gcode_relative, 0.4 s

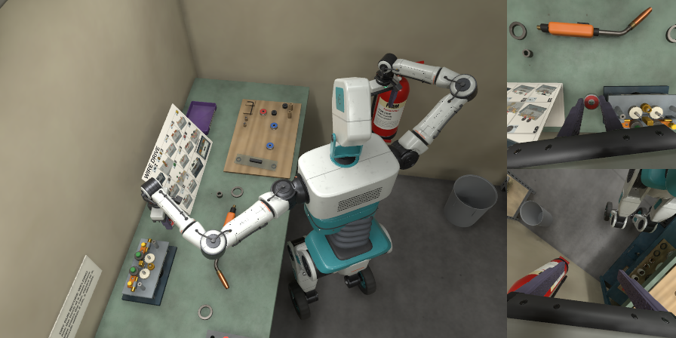R 382 -336 219, 0 0 -100, 0 100 0, 128. L 207 677 148, 1 -1 -100, -93 36 -1, 37. Base. Camera -674 512 1600, 56 -13 -82, -33 -94 -7

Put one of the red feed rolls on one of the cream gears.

T2 G91 G1 X-65.2 Y86.4 Z13.6 A0.0 B0.0 C0.0 S27.7
